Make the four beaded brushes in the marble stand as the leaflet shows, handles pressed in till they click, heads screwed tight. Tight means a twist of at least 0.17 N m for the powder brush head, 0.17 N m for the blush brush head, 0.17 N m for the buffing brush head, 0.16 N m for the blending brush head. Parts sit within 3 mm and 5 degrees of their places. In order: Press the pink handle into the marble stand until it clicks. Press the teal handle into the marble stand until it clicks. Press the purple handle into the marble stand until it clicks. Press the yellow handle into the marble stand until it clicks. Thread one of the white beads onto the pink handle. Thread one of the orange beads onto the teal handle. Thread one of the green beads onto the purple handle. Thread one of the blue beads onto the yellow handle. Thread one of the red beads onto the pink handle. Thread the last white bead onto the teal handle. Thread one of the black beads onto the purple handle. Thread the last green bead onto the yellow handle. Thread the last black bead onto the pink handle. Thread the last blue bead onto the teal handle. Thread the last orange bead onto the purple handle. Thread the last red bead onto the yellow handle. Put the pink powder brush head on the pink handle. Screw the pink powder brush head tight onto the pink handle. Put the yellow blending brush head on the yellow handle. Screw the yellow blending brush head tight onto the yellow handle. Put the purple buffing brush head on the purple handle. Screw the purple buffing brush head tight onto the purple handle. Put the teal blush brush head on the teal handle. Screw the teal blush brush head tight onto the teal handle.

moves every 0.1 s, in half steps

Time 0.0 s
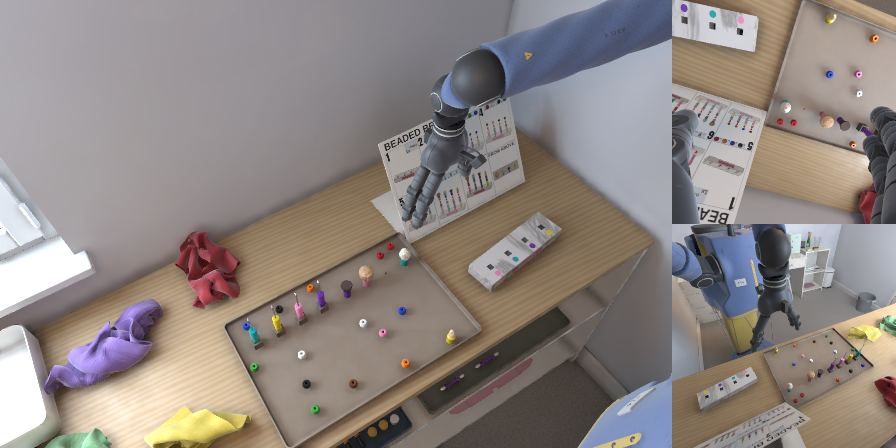C552 R546730449500600500430500429152t500408677i515590678m485590678e654624459

R499498497
R499494497
R500488496e501496503
R500482496e501486503
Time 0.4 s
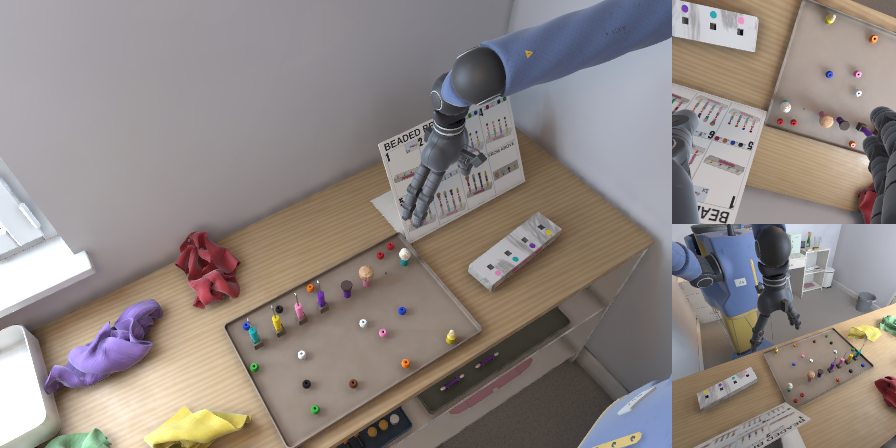C552 R546728449500600500430500429152t500408677i515590678m485590678e654624459

R500474496e500478504
R499466497e500472504
R499458497e500466504
R499452497e501462503
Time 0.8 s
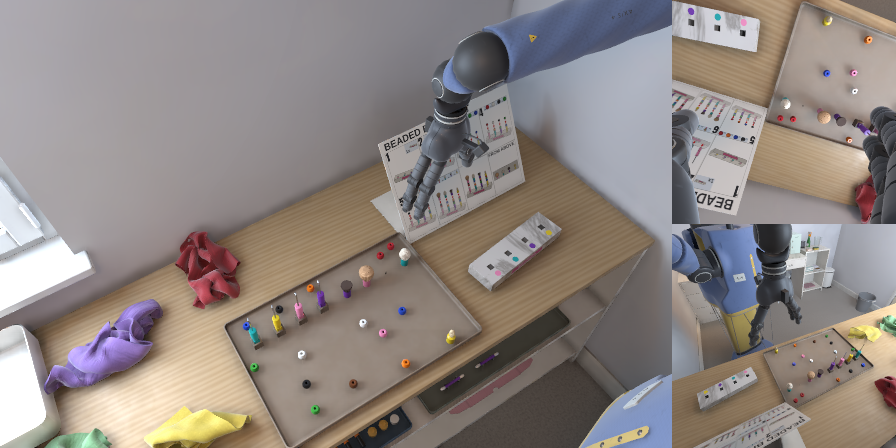C552 R546721449500600500430500429152t500408677i515590678m485590678e654617459

R500446496e502460501
R500450496e500460500
R499456497e499462502
R499458497e500464504
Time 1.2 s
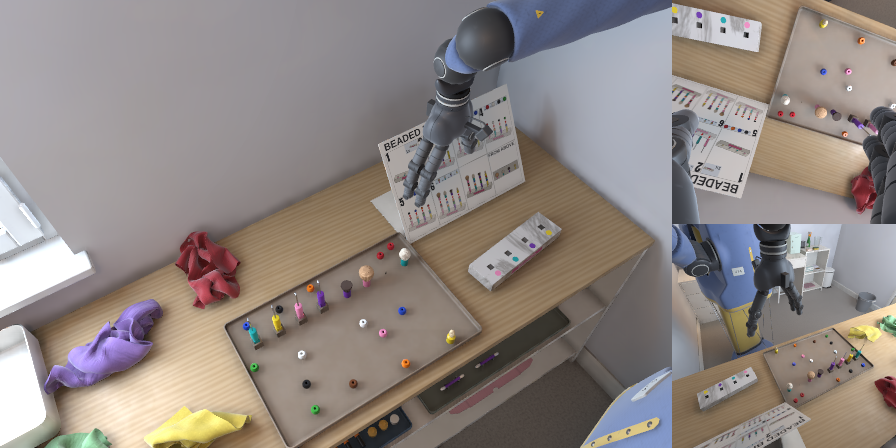C552 R546710449500600500430500429152t500408677i515590678m485590678e655607458

R499458497e500464504
R500456496e500464504
R500454496e501462503
R500456496e501462503
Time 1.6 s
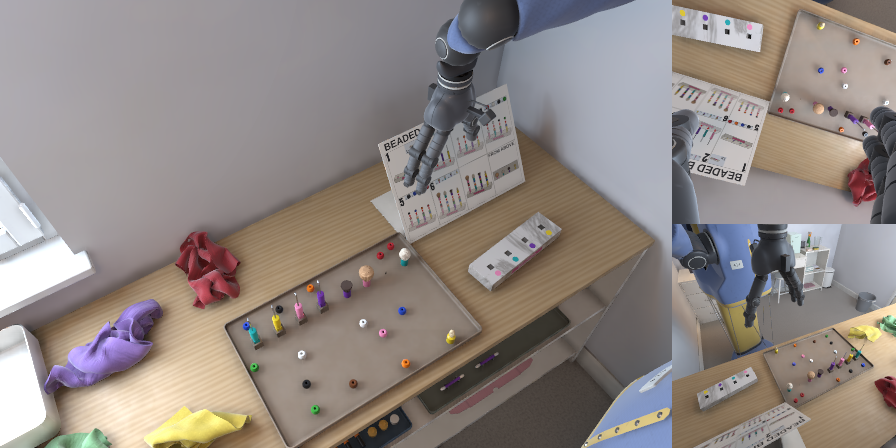C552 R546701449500600500430500429152t500408677i515590678m485590678e655598458

R500460496e500464504
R499458497e500464504
R499458497e500464504
R500454496e501462503
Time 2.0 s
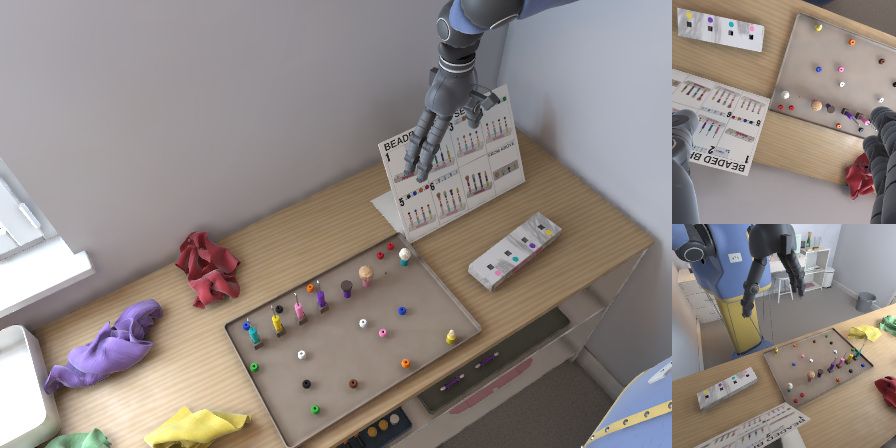C552 R546693449500600500430500429152t500408677i515590678m485590678e655589458

R500456496e501462503
R500458496e500464504
R500456496e500464504
R499456497e500464504
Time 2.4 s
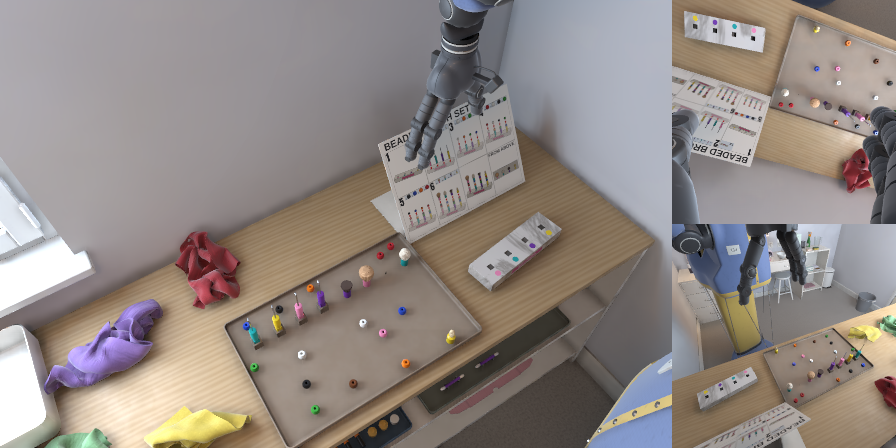C552 R546683449500600500430500429152t500408677i515590678m485590678e655580458

R499456497e501464503
R500458496e501464503
R500460496e500464504
R500460496e500464504
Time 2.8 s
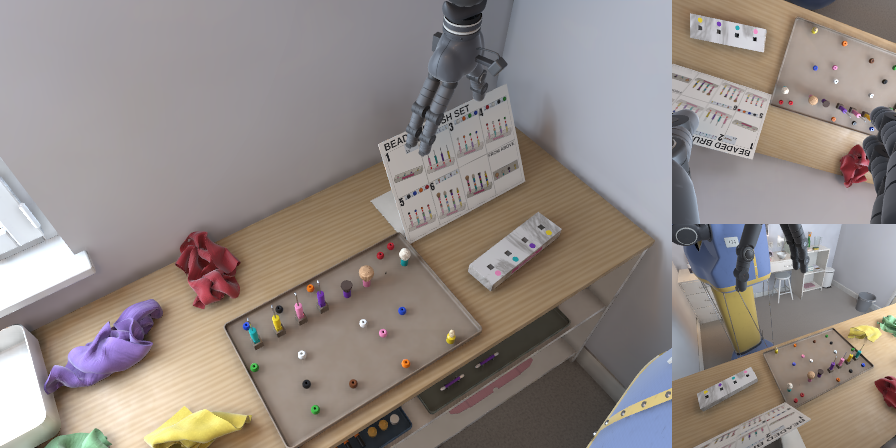C552 R546676449500600500430500429152t500408677i515590678m485590678e655572458

R500458496e500464504
R499454497e501464503
R499456497e501464503
R500460496e500466504
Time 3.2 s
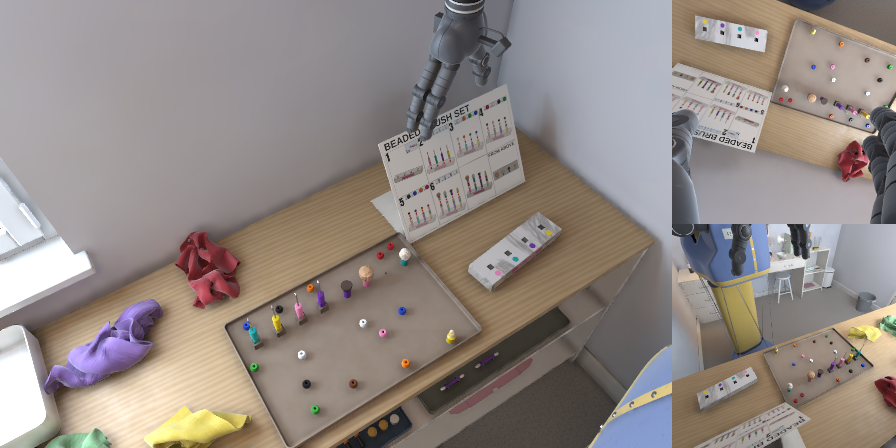C552 R546666449500600500430500429152t500408677i515590678m485590678e655563458

R500458496e500464504
R500458496e500464504
R500458496e500464504
R500460496e500464504
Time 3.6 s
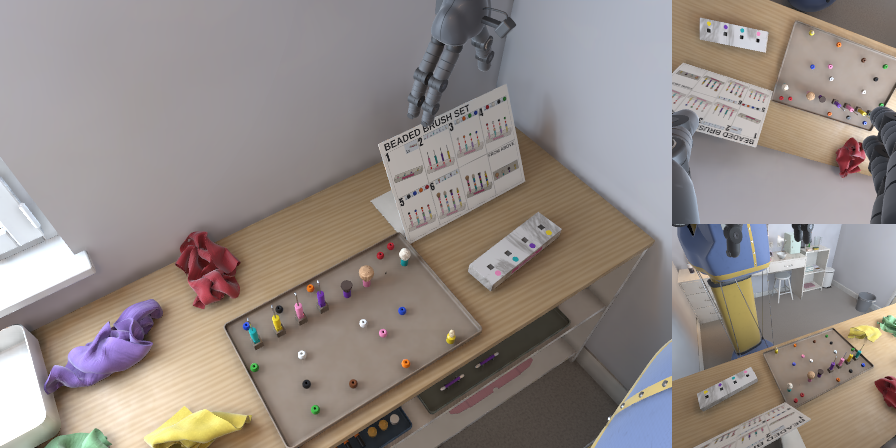C552 R546657449500600500430500429152t500408677i515590678m485590678e655554458

R500462496e499466506
R500470496e498470508
R499478497e499480506
R499488497
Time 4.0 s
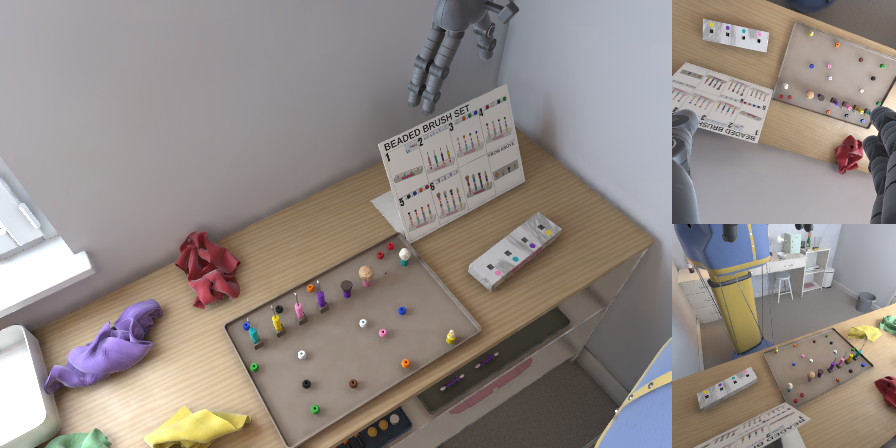C552 R546652449500600500430500429152t500408677i515590678m485590678e654547459

hold
hold
hold
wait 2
B501505499
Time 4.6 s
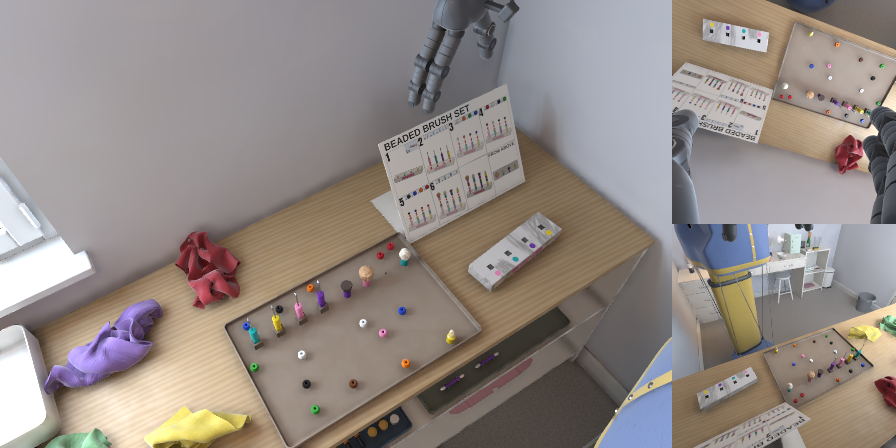C552 R546652449500600500430500429152t500408677i515590678m485590678e654547459

B503515497
B506526495
B508536493
B510545492
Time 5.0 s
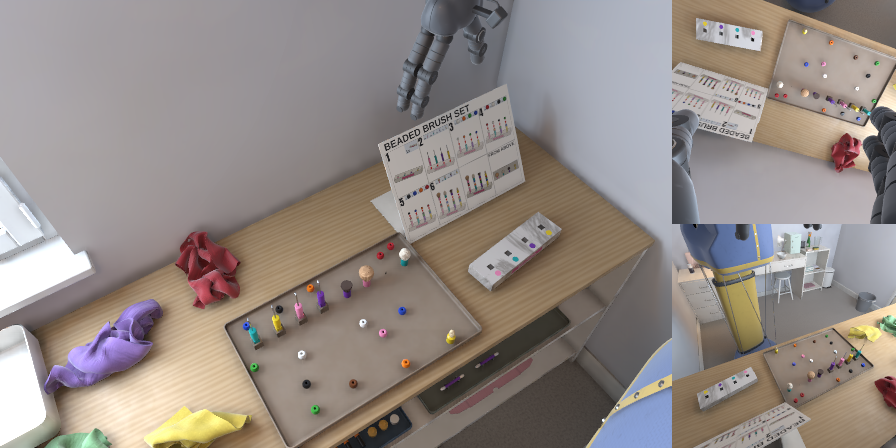C552 R539652445500600500429500430152t500408677i515590678m485590678e646547452

B512553490
B514559489
B515562489
B515564488
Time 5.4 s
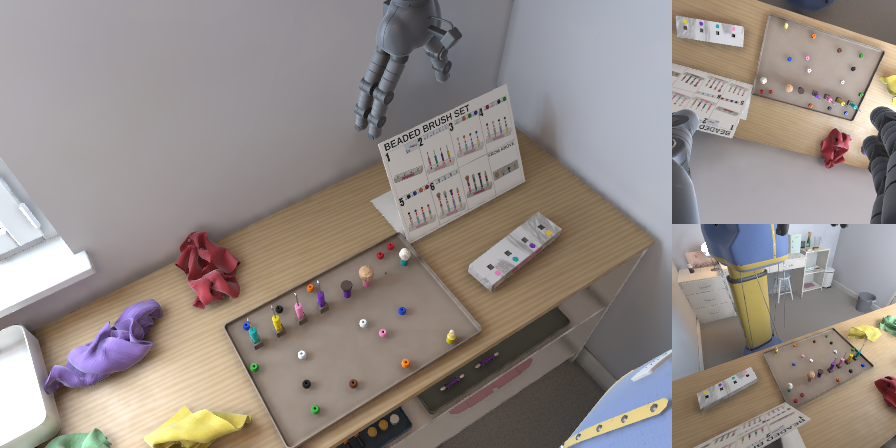C552 R524652435500600500427500432152t500408677i515590678m485590678e630547438

B514563488
B514560489
B513556490
B511549491
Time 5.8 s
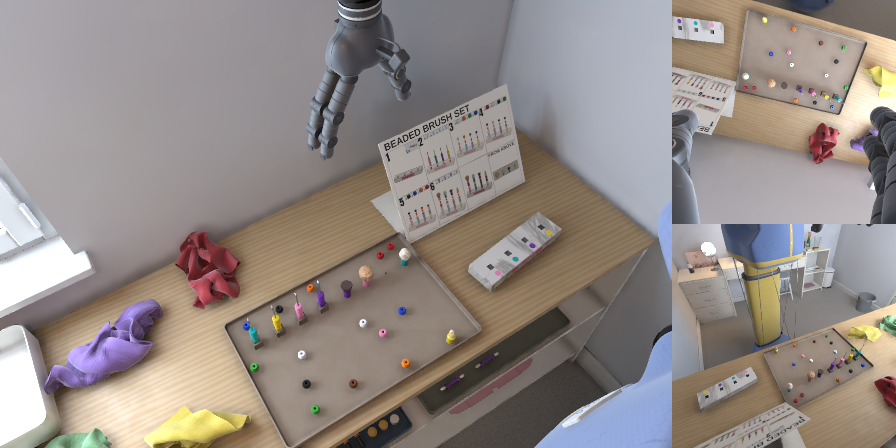C552 R504652423500600500424500434152t500408677i515590678m485590678e613547424

B509540493
B507531495
B504520496
hold
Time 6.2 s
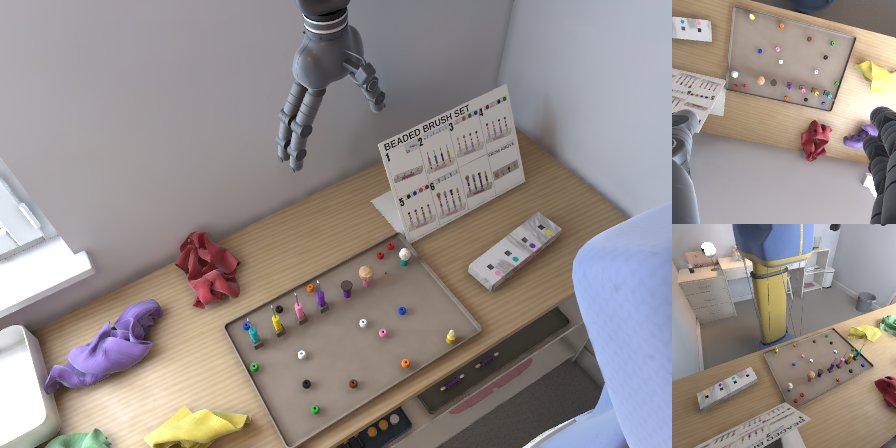C552 R494652418500600500423500436152t500408677i515590678m485590678e604547417

hold
hold
hold
hold
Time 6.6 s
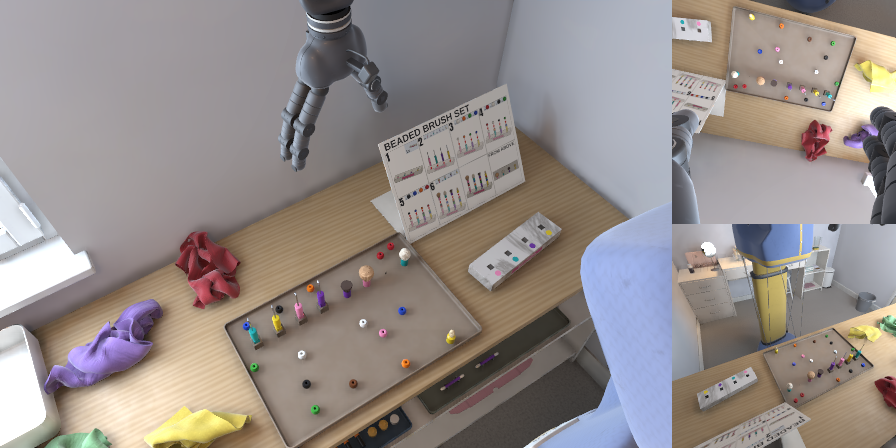C552 R495652418500600500423500436152t500408677i515590678m485590678e604547416

hold
hold
hold
hold
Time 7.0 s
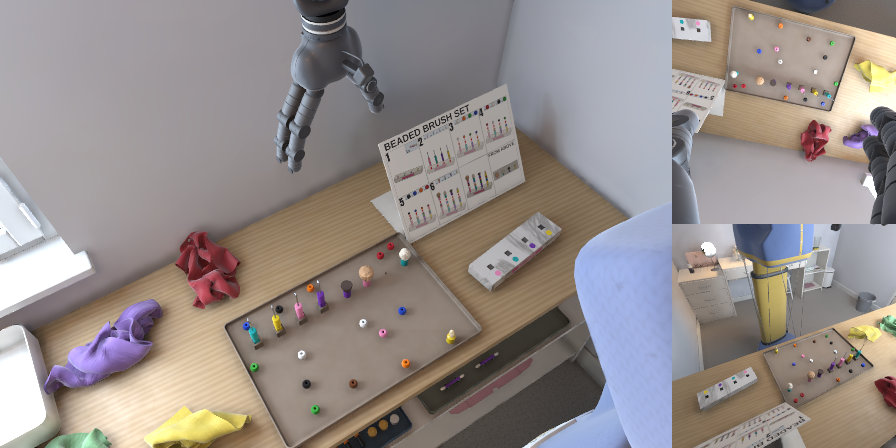C552 R494652417500600500423500436152t500408677i515590678m485590678e603547416

hold
R491522496500492500500t500504500i500496500m500496500
R482546496500484500500t500512500i500488500m500488500
R479556498500480500500t500512500i500489500m500489500
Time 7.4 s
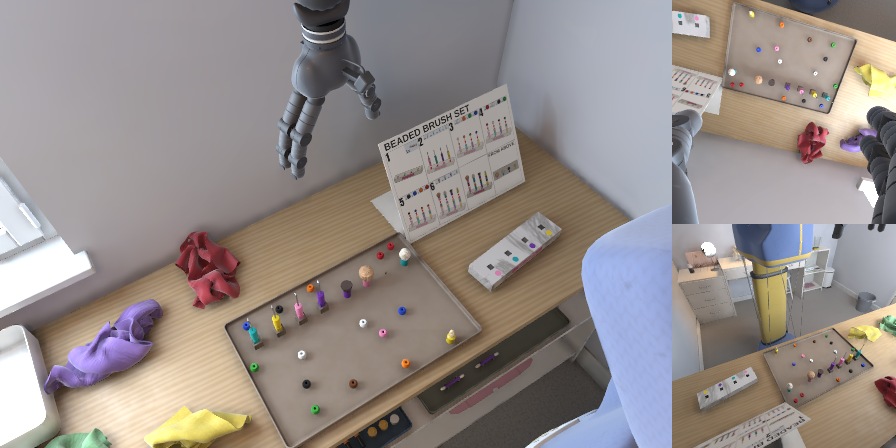C552 R493656417500600500426500433152t500411677i515587679m485587679e601549418

R479558498500478500500t500510499i500490499m500490499e473524518
R479558497502478501500t500507499i500490499m500490499e472522517
R481558498502480501500t500506500i500489500m500489500e472526520
R481556498499480502500t500506500i500488500m500488500e474528521
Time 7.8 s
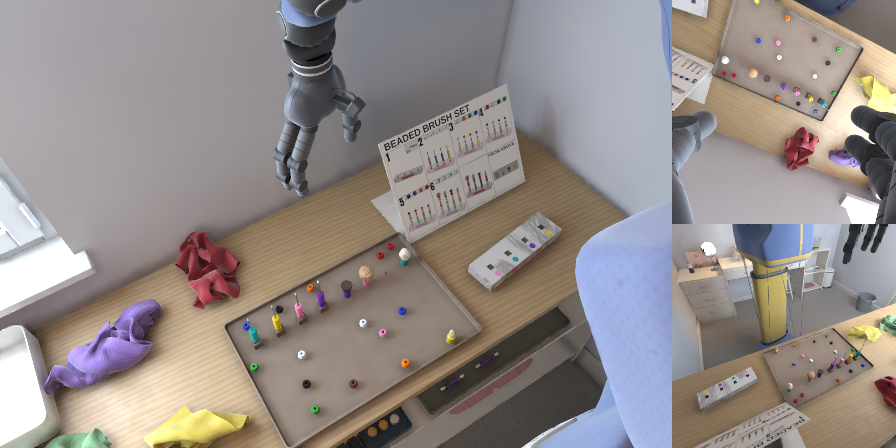C552 R488670418501600500439501421122t500426677i515570678m485570678e594553422

R481558498499480502500t500507500i500488500m500488500
R481558498501480503500t500507500i500488500m500488500
R479560497502478501500t500508500i500488500m500488500
R479558498502478501500t500508500i500488500m500488500
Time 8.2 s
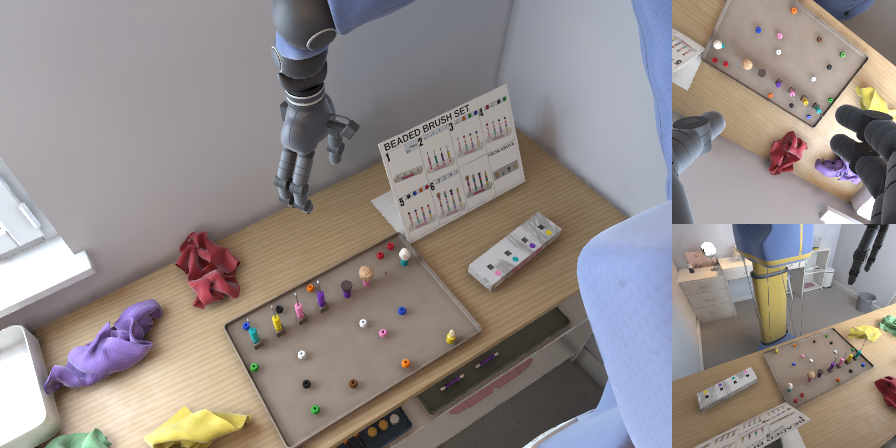C552 R484684419501600500453500412098t500434677i515555678m485555678e586559425

R479556498500480500500t500509500i500488500m500488500e474558534
R481556498499480502500t500509500i500488500m500488500
R482558500501480503500t500510500i500488500m500488500
R481558498502480501500t500510500i500488500m500488500
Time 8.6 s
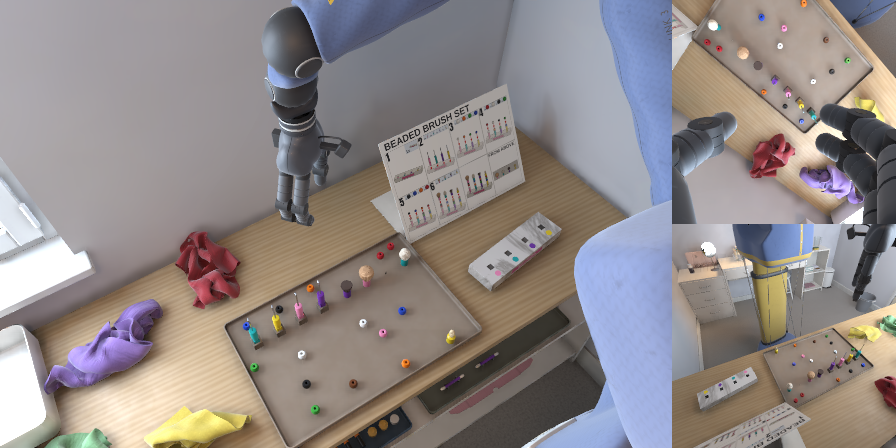C552 R479698419500600500468500405072t500446677i515540678m485540678e580569431

R479558497502480501500t500511500i500488500m500488500
R478558496501478503500t500512500i500488500m500488500
R479558498499478502500t500512500i500495500m500495500
R480558499500480500500t500512500i500495500m500495500e472556522
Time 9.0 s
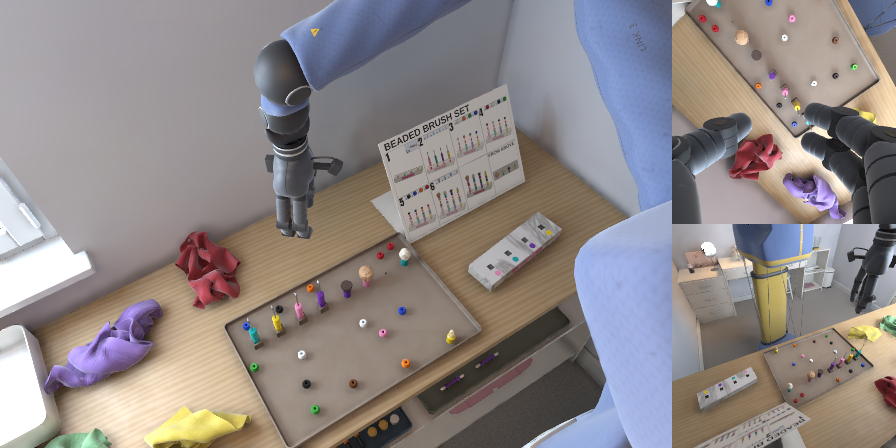C552 R474711419500600500483500401045t500460677i515527678m485527678e572577433

R480558499502480501500t500512500e475562524
R480558499501480503500t500503499i500497499m500497499
R481556498501480503500t500511496i500489497m500489497
R479558497502478501500t500502500i500499500m500499500
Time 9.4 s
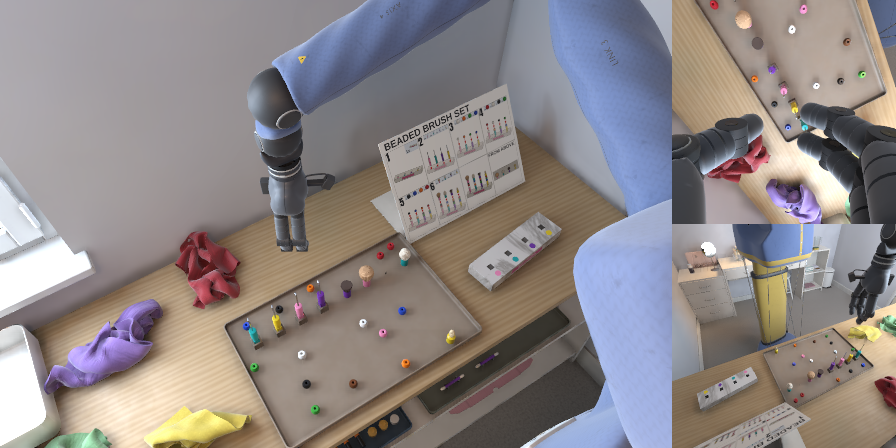C552 R470724420500600500499500400029t500471675i515522677m485522677e566588436

R479558497500478500500t500512497i500493498m500493498
R481558498500480500500t500499502i500505502m500505502
R485558499501480503500t500499501e483562516
R487560498501484503500t500496502e487568518
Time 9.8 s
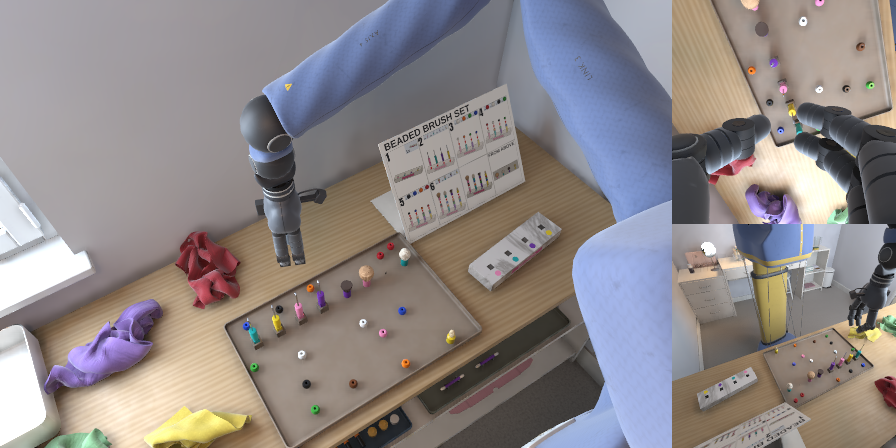C552 R466738420500600500515500401025t500475676i515522678m485522678e559597438

R491562500502490501500t500499501i500502500m500502500
R492560498
R494560495
R498560495
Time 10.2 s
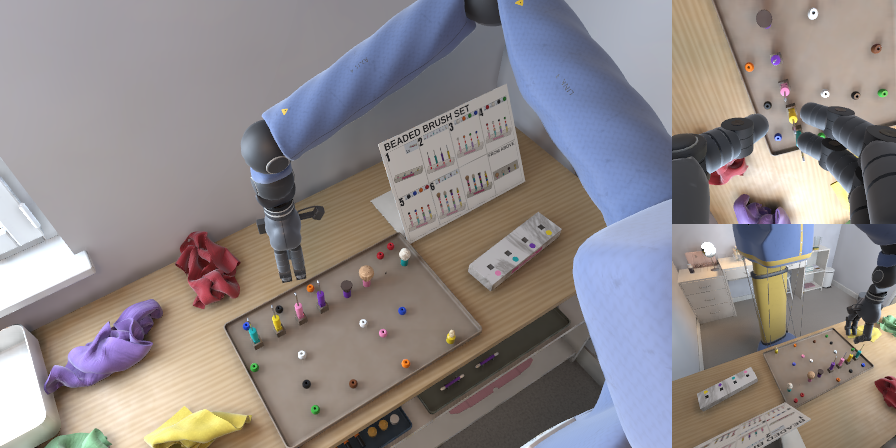C552 R464752420501600500520500402028t500474677i515524678m485524678e554608440

R501560498
R501560498e487544505
R501560498e486540502
R499556497
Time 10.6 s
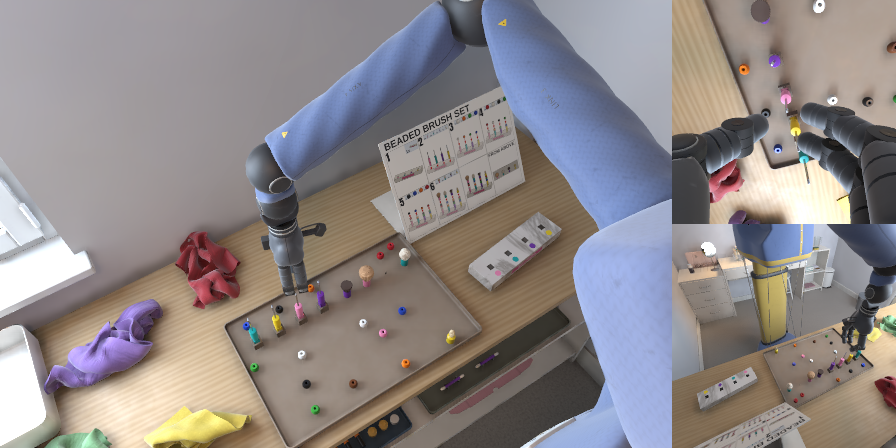C552 R464766421500600500520500402028t500474677i515524678m485524678e551617440

R500548496
R500526496
hold
hold
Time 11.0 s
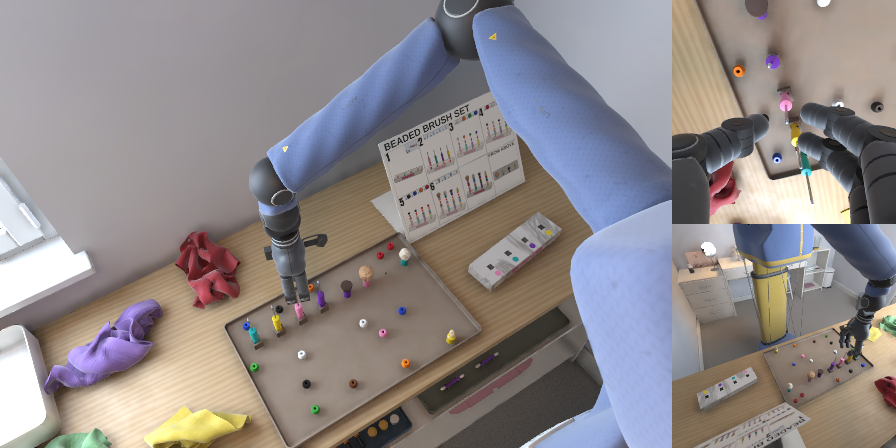C552 R464773420500600500520500402028t500474677i515524678m485524678e550622440

hold
hold
hold
R499496497
R498494495
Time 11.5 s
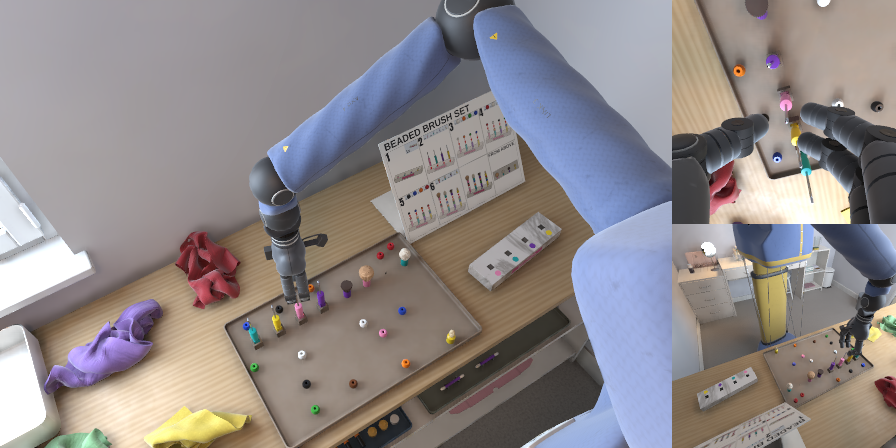C552 R464773420500600500520500402028t500474677i515524678m485524678e550622440

hold
hold
hold
R496528498t500501500i500499500m500499500e505550509
R496558498t500503500i500497500m500497500e500578509
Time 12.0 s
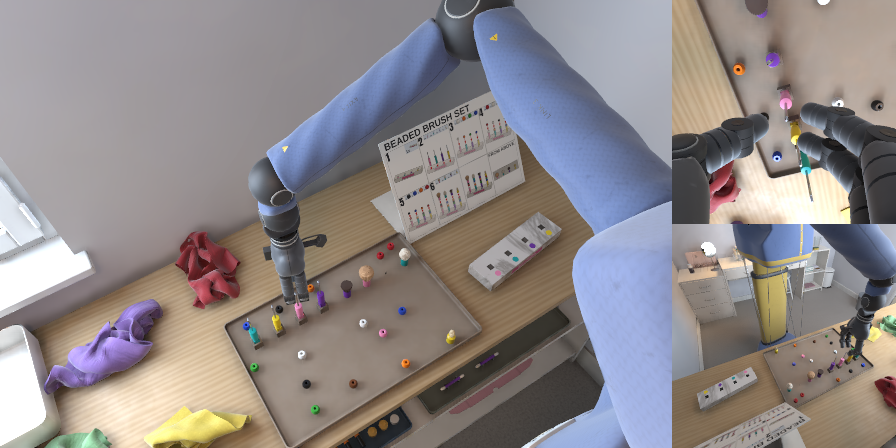C552 R464775420500600500520500402027t500474677i515524678m485524678e550625441

R496582498t500503499i500498499m500498499
R495588497t500502500i500498500m500498500
R497574496t500502499
R500554496t500501501
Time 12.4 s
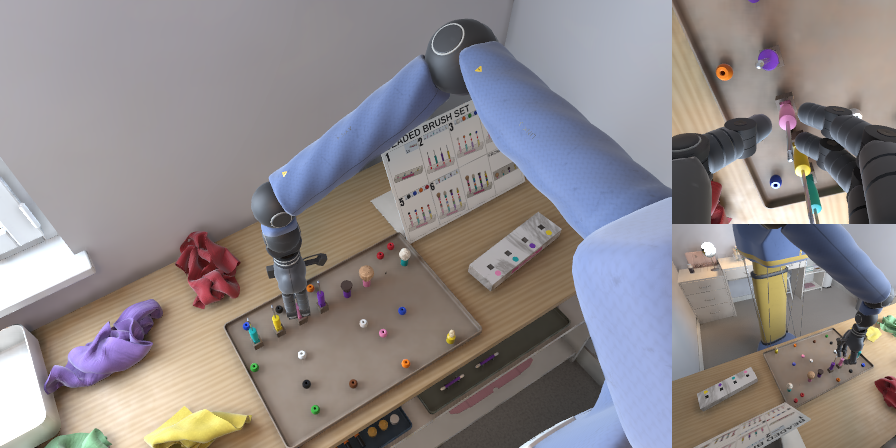C552 R463793420501600500520500402022t500477676i515522678m485522678e547640441

R502526496t500502500i500499500m500499500
R502506496t500499500i500501500m500501500
Rt500499500i500499500m500499500
Rt500504500i500496500m500496500
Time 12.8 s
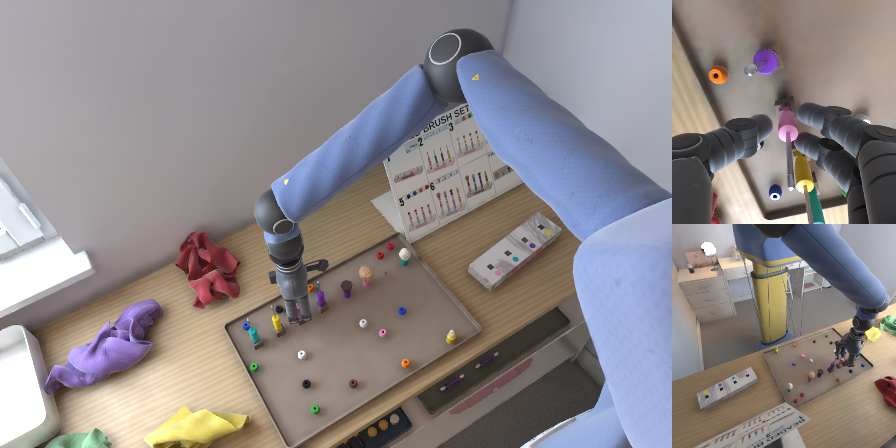C552 R463797420500600500520500402022t500478676i515522678m485522678e546643440

hold
Rt500505500i500496500m500496500
Rt500505500i500496500m500496500
Rt500505500i500496500m500496500
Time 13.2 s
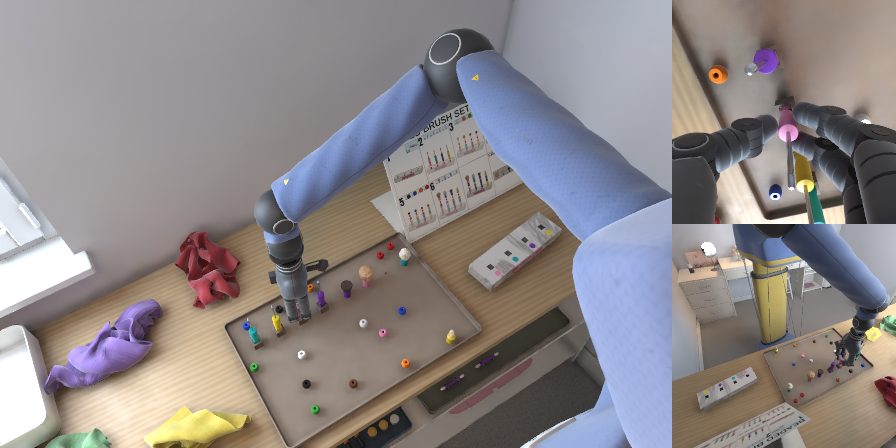C552 R463797420500600500520500402011t500483676i515517678m485517678e546643440

Rt500505500i500495500m500495500
Rt500499500i500501500m500495500
Rt500502499i500498499m500499499
Rt500506497i500496498m500498498
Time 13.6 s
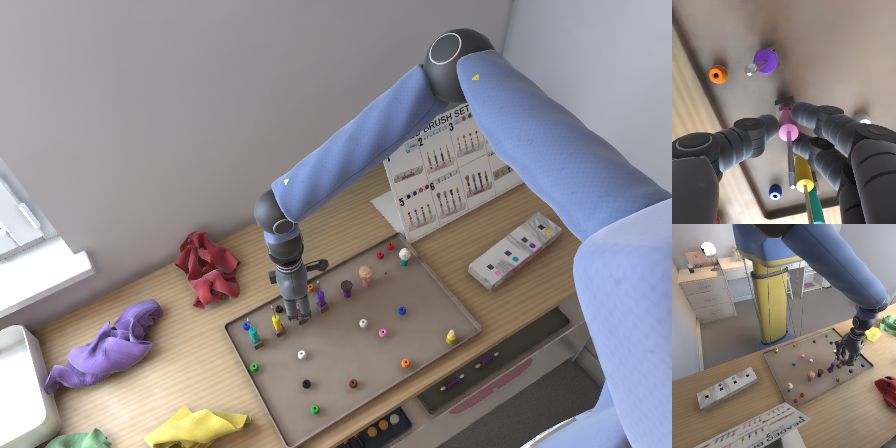C552 R463797420500600500520500402008t500484677i515515678m485514678e546643440

Rt500505498i500498499m500500499
R499494497i500498499m500498499
R499480497i500497499
R501466498e503478504
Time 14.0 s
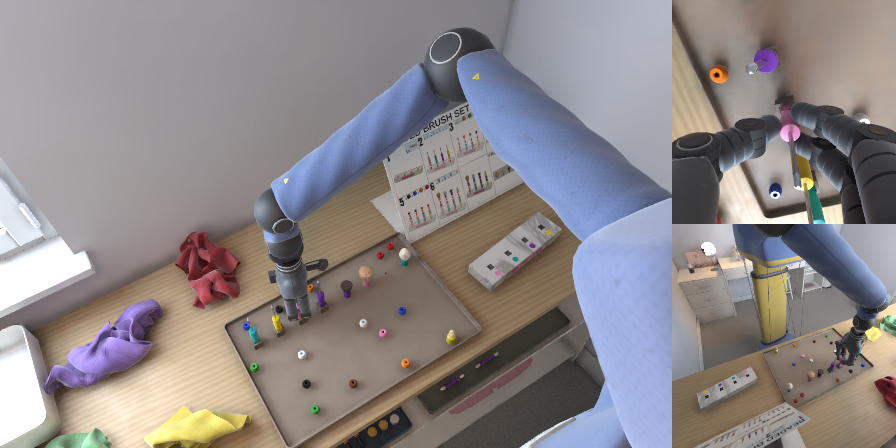C552 R463795420500600500520500402007t500486676i515515678m485515678e547642441

R501456498e505472503
R500452496e507470503
R499452497
R499460497
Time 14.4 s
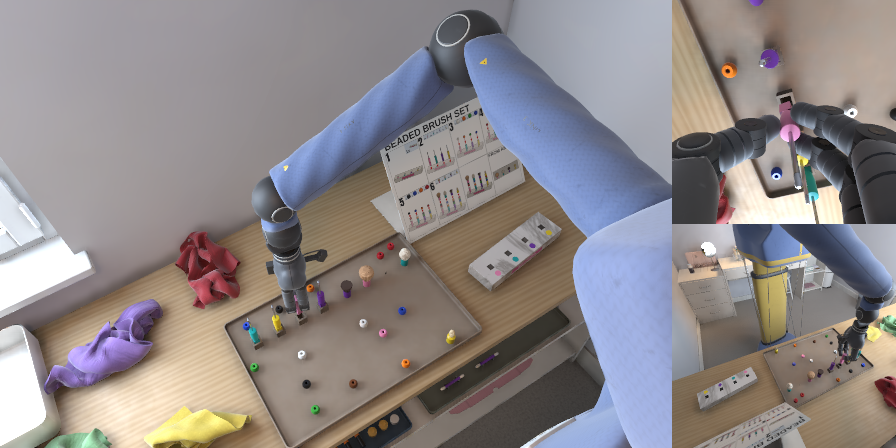C552 R463786420500600500520500402007t500486676i515515678m485515678e548635441

R499474497
Rt500504499m500497499
hold
hold
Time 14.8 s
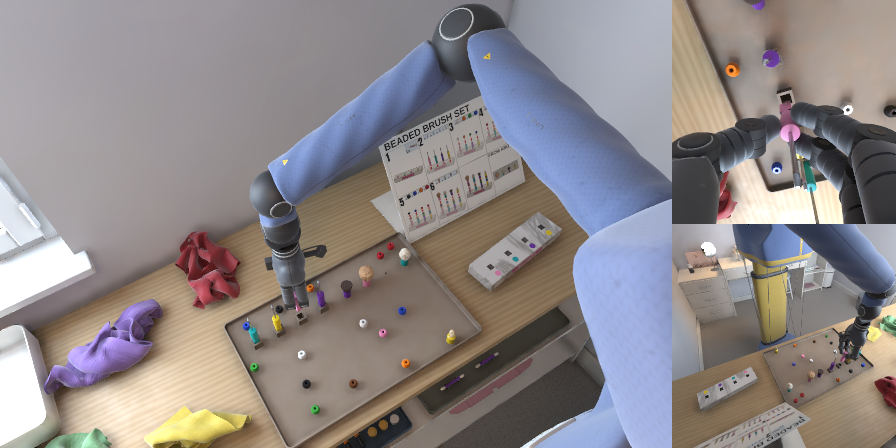C552 R463783420500600500520500402006t500486676i515515678m485515678e549633441

R504468497i500496499
R513440495
R541436489500498500500t500504498
R573450482e566460519
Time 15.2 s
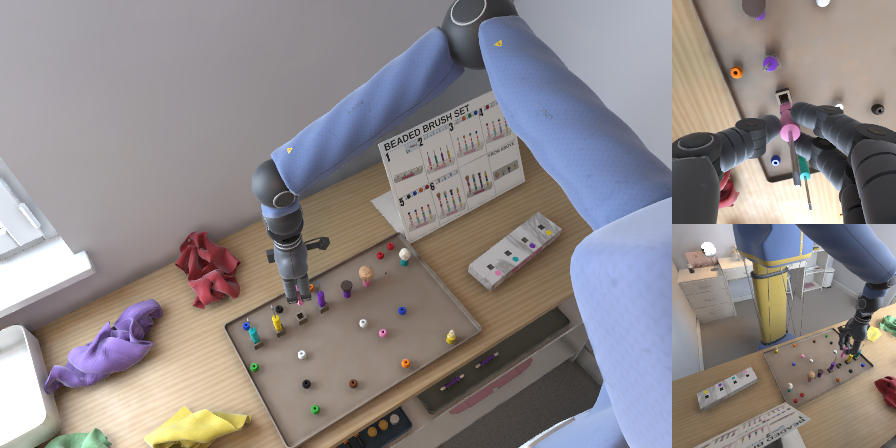C552 R467774419500600501520501402006t500486676i515515678m485515678e555627443

R594474481498498499500e576474521
R601494485e592514527
R603506494498498499500e606540529
R602510505498496499500
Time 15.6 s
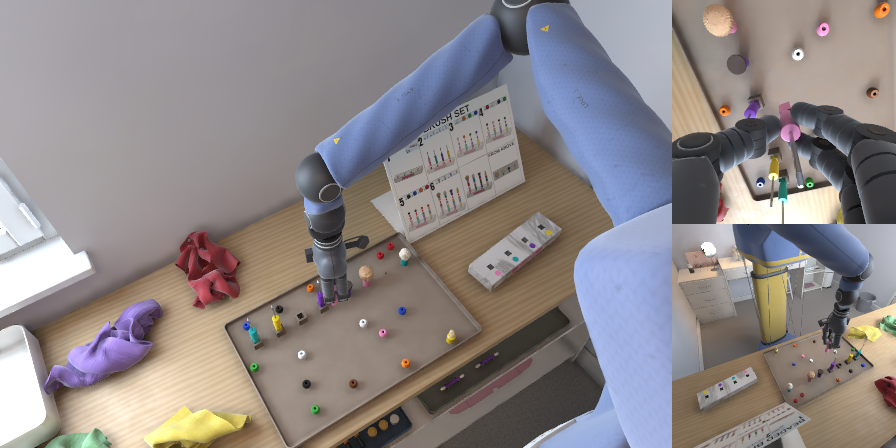C552 R489771417499600500522500402006t500486676i515515678m485515678e575627449

R600508518
R599508526499498497500e609532513
R597508534499498497500e615534509
R600508537499498497500
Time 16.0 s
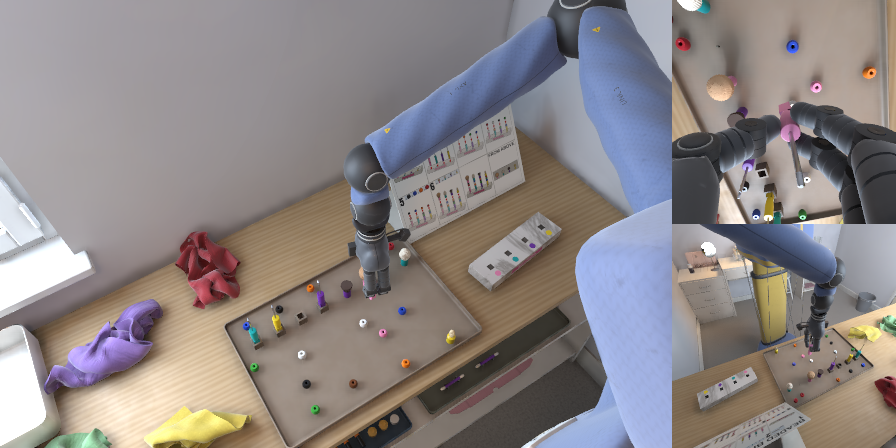C552 R511774423500600499524499403006t500486676i515515678m485515678e599632452

R597506538499498497500
R594508535498498499500e613524493
R596508536500496500500
R600508537e613524482
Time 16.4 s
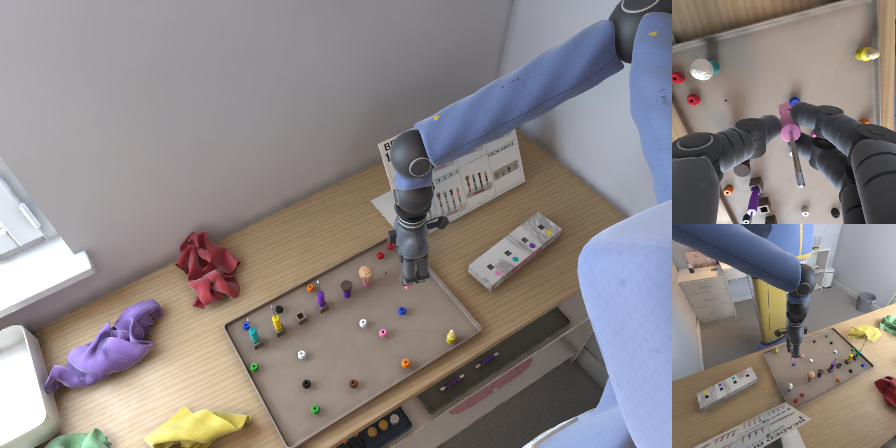C552 R532776431501600498526498403006t500486676i515515678m485515678e624636450

R595506537501498498500
R595508537499498497500
R593508537e601518471
R595508537501498498500
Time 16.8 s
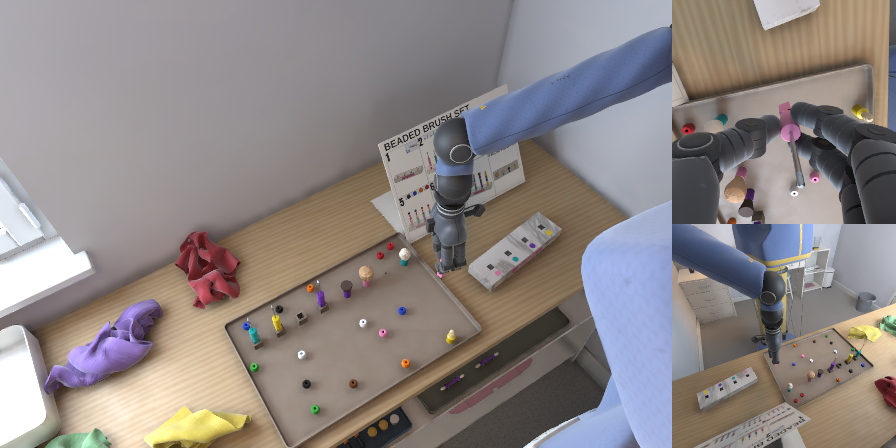C552 R554778440501600497527497404006t500486676i515515678m485515678e647639444

R600506537501496498500
R598506536
R594506535500498500500
R584508532
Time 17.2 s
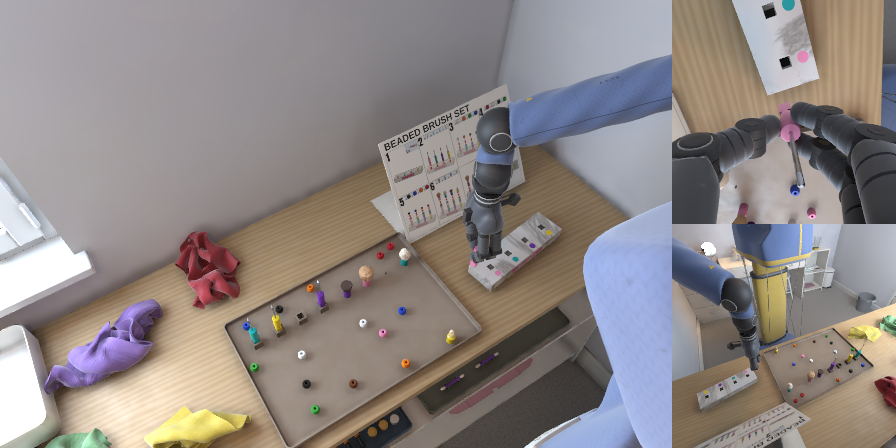C552 R575780449502600497529496404006t500486676i515515678m485515678e667641436

R562514523501498498500
R538520514
R517514506
hold
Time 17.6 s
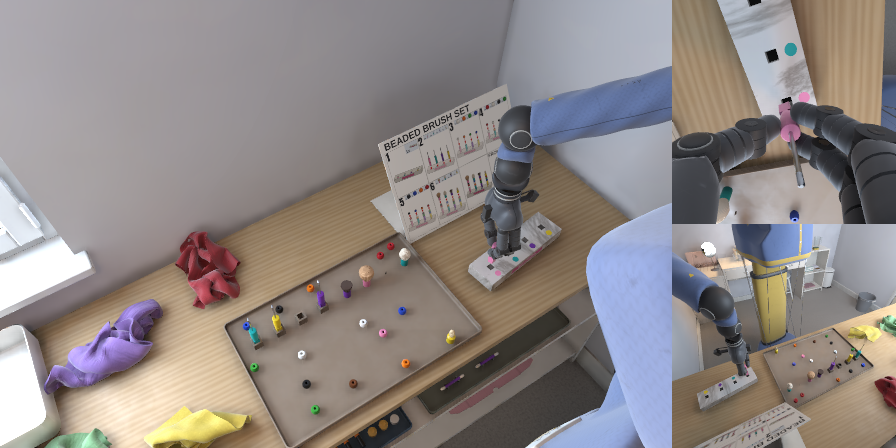C552 R585784453502600497530496405006t500486676i515515678m485515678e673643432

hold
hold
hold
R499498497
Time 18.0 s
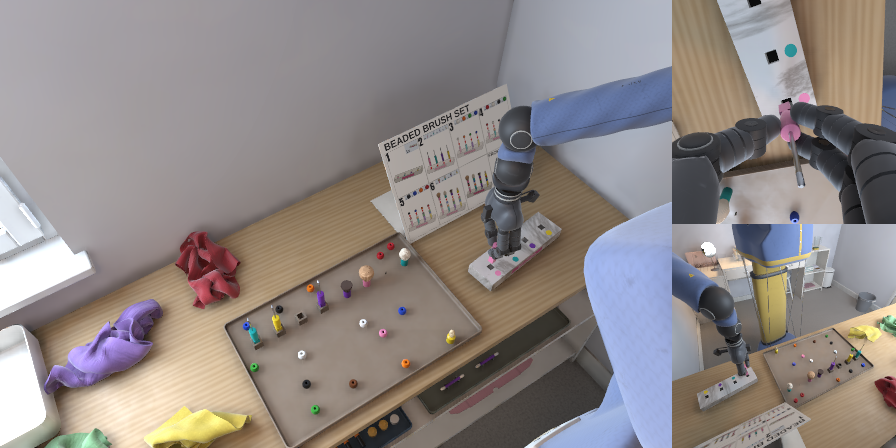C552 R585784453502600497530496405006t500486676i515515678m485515678e673643432

R499502497500502500500
R498508495498502499500
R498512495498504499500
R498512495499504497500
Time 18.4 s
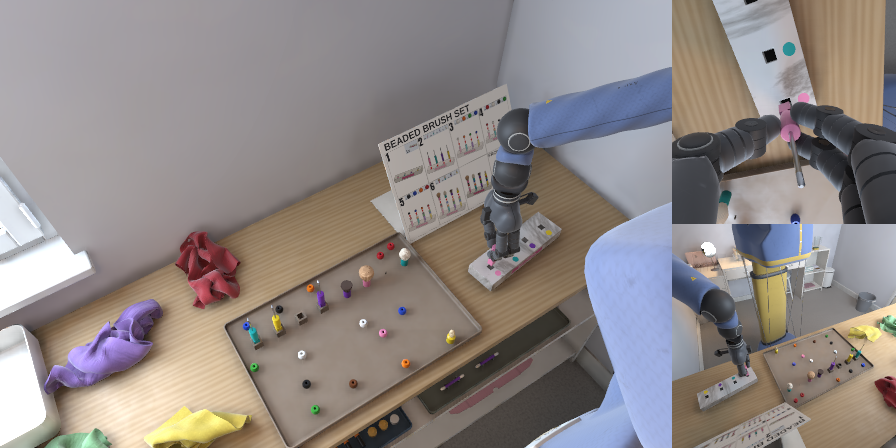C552 R585786452503600496528495404006t500486676i515515678m485515678e672643433

R498512495
R500512496500502500500
R502512496500502500500
R501510498
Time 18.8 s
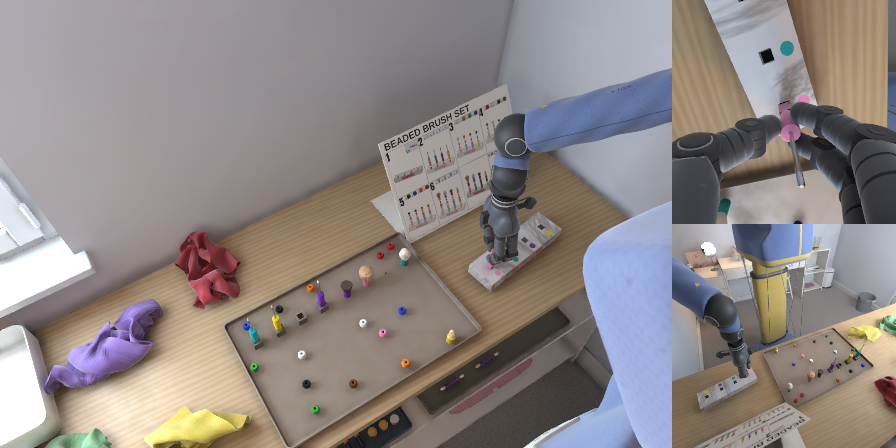C552 R585790452504600495527495404006t500486676i515515678m485515678e670645434

R499512497
R499518497
R499516497
hold
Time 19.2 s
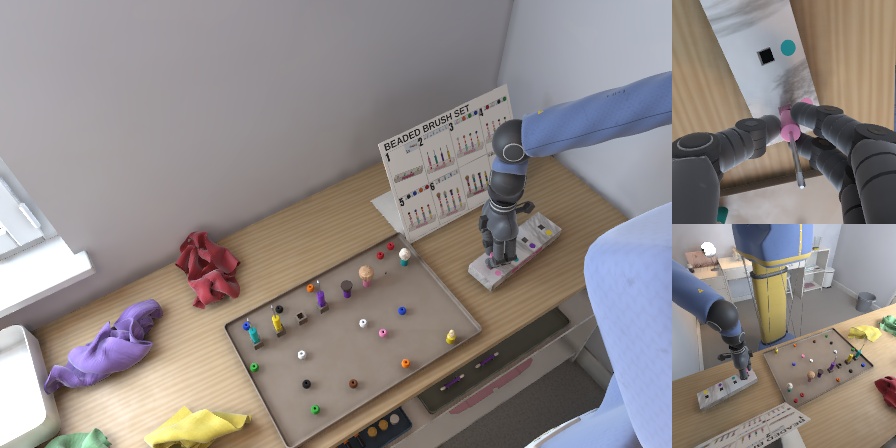C552 R585794452504600495527494404006t500486676i515515678m485515678e668646435

hold
hold
hold
R499502497t500506498i500493498m500494499
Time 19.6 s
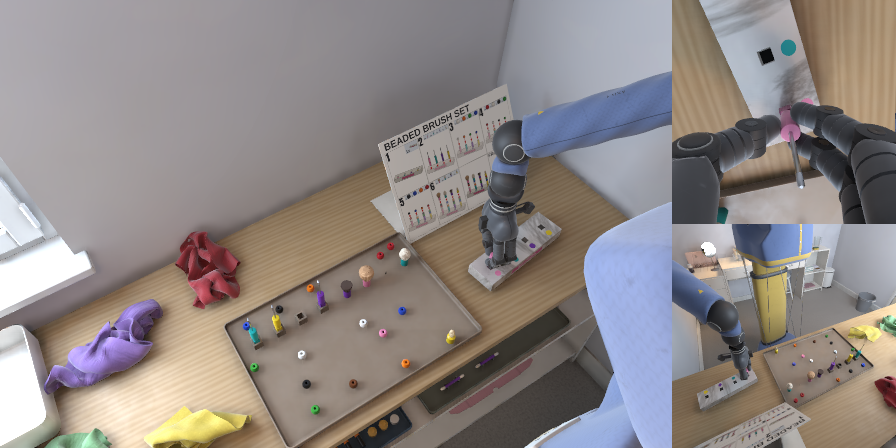C552 R585794452504600495527495404006t500486676i515515678m485515678e669646435

R499508497t500515493i500486494m500487495
R499512497t500525487i500479490m500480491
R499514497t500529484i500477488m500478489
R500518496i500478490e497516501
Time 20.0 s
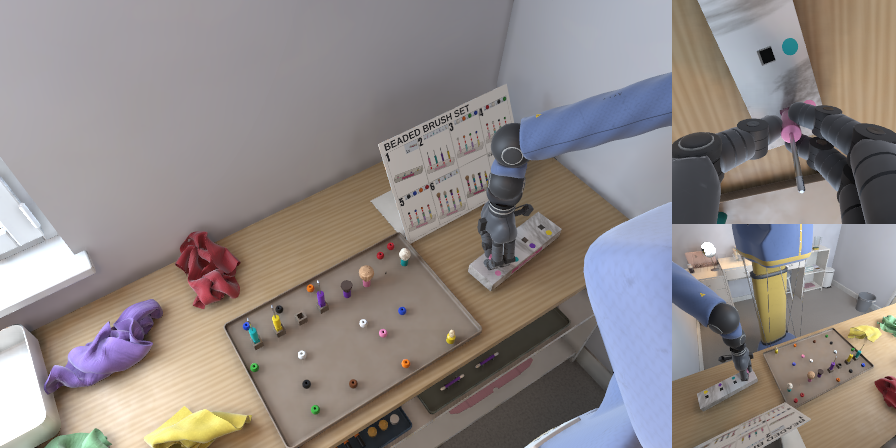C552 R585796452504600495527495404002t500488675i515513677m485512677e667647435

R502526496e498526499
R502524496
hold
R500514496
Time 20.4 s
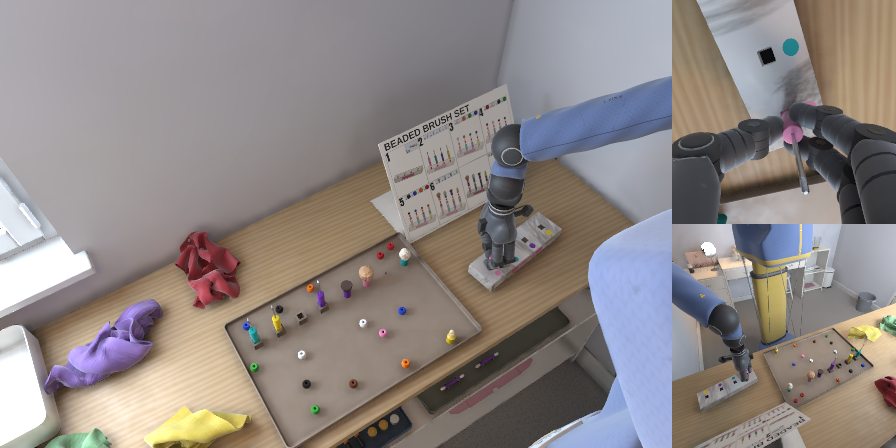C552 R585797452504600495527495404000t500490674i515513676m485511676e668649435

R501506494
R501498494
R501490494
R500490496
